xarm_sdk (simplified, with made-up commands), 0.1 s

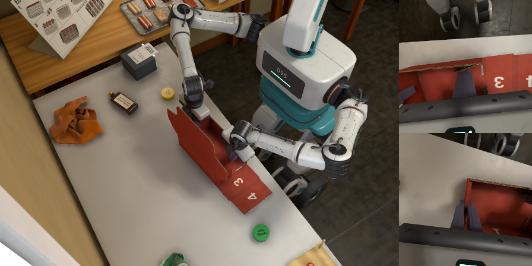R 448 -133 49, 0 -1 -100, 1 100 -1, 8. L 413 52 28, -7 -20 -98, 2 98 -21, 0. Base. Camera 959 613 1388, -32 -45 -84, -78 62 -3
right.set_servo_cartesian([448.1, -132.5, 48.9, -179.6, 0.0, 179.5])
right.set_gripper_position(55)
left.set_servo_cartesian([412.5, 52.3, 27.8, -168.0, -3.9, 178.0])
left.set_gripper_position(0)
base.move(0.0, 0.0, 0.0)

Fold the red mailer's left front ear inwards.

right.set_servo_cartesian([448.4, -132.4, 48.7, -179.6, 0.0, 179.4])
right.set_gripper_position(0)
left.set_servo_cartesian([415.6, 53.9, 29.8, -167.6, -4.2, 179.2])
left.set_gripper_position(3)
base.move(-0.1, 0.0, 0.0)
